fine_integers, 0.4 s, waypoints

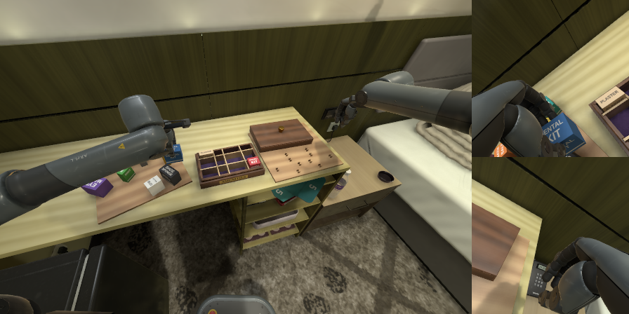R 729 -419 141, -1 1 -100, 100 0 -1, 13, tips 17 32 124, 25 62 125, 6 62 124, -13 40 66. L 555 228 154, -1 0 -100, -95 -31 1, 34, tips 16 -19 123, 26 -69 125, 6 -69 125, -13 -42 57. Base. Camera 130 1 561, 69 1 -73, 2 -100 0
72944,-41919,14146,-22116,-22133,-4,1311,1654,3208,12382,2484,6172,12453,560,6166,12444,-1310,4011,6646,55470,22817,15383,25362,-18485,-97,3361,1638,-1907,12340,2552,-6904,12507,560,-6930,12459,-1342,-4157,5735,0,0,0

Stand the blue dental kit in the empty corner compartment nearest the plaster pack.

72900,-41900,14133,-22110,-22131,-2,1302,1664,3215,12383,2465,6169,12454,560,6201,12444,-1327,4009,6656,54137,13169,14588,25242,-18660,-101,1896,1771,-2693,12241,2562,-6486,12434,560,-6523,12347,-1325,-4136,5740,-5,0,3
